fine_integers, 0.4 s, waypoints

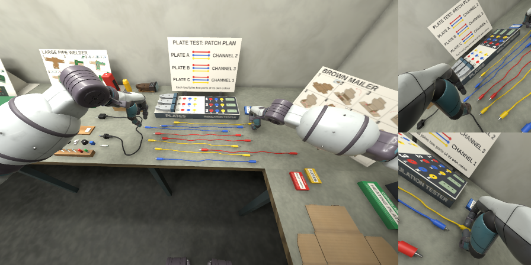R 762 -284 778, 6 -4 -100, 100 2 6, 0, tips 24 44 132, 27 69 134, 9 54 85. L 632 277 928, -2 2 -100, -98 20 3, 14, tips 21 -33 153, 23 -82 155, 9 -54 93. Base. Camera 221 3 1353, 63 3 -78, 4 -100 0
76194,-28401,77785,21546,21878,282,0,2390,4419,13155,2742,6905,13404,885,5351,8540,63185,27743,92847,19799,-24327,-449,1446,2132,-3349,15302,2302,-8226,15480,886,-5443,9275,0,0,0

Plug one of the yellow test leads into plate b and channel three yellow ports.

76155,-28299,80616,21548,21887,212,0,2572,5481,12647,2944,5724,12802,887,5357,8009,63200,27710,92843,19797,-24324,-457,1449,2145,-3324,15306,2293,-8263,15485,885,-5440,9283,-2,1,1
